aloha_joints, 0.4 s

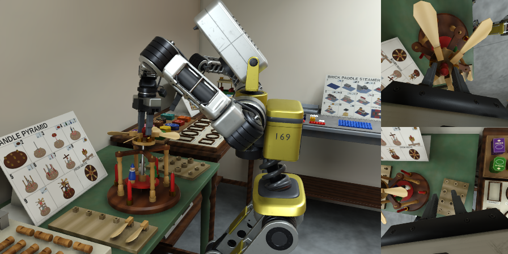R joints 130 74 -103 137 -87 83 55, 366 -240 284, 47 7 -88, 15 -99 0, 33. L joints 132 7 -118 94 -52 78 122, 402 16 254, 4 13 -99, -79 61 5, 37. Torso joints 355. Base. Camera -2 1178 642, 19 -94 -29, -98 -21 2
[2.302, 0.123, -2.062, 1.632, -0.911, 1.355, 2.127, 0.34, 2.275, 1.287, -1.791, 2.397, -1.511, 1.452, 0.968, 0.30, 0.355, 0.000, 0.000, 0.000]

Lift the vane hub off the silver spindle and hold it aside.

[2.302, 0.123, -2.062, 1.632, -0.911, 1.356, 2.126, 0.00, 2.275, 1.287, -1.791, 2.397, -1.511, 1.452, 0.968, 0.30, 0.355, 0.000, 0.000, 0.000]
